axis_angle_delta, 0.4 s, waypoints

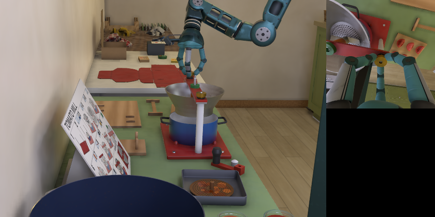R 401 186 982, 0 0 -100, 31 -95 0, 24, tips 0 -19 152, 18 10 152, -18 11 152. Base. Camera -389 1666 1356, 50 -82 -30, -85 -53 2

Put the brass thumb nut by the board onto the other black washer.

position: 0.0 0.0 -0.2; rotation: 0.00 0.00 -1.00 22.1; gripper: 1.0; thumb: -0.1 1.7 -0.8; index: -2.4 -0.9 -1.3; middle: 2.5 -1.4 -1.5
base: 0.0 0.0 0.0
